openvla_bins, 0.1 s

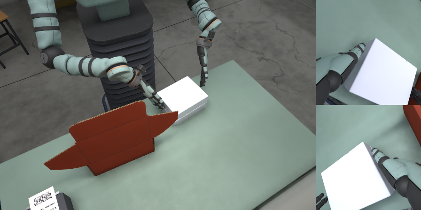R 24 -70 867, 83 -24 50, 8 94 32, 23, tips 46 87 62, 22 117 85, 4 129 85. L 130 -132 907, -75 65 -9, -54 -69 -49, 25, tips 47 -87 63, 22 -121 81, 4 -129 86. Base. Camera 800, -2 -58 -82

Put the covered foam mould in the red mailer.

130 131 132 127 129 134 76 128 128 128 128 128 128 128 128 128 126 134 130 129 125 121 79 128 128 128 128 128 128 128 128 128 128 128 128
